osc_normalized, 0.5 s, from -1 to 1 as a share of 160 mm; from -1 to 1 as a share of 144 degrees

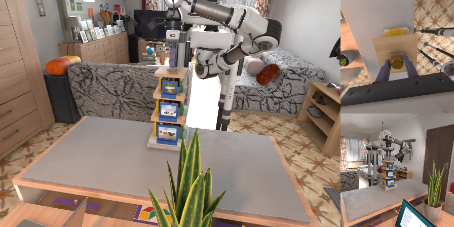R 508 -148 377, -1 1 -100, -99 -11 1, 37. Base. Camera 1321 -32 568, -88 -13 -46, -16 99 3

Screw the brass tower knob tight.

[-0.004, -0.007, 0.000, 0.001, -0.002, 0.446, 0.32, 0.000, 0.000, 0.000]
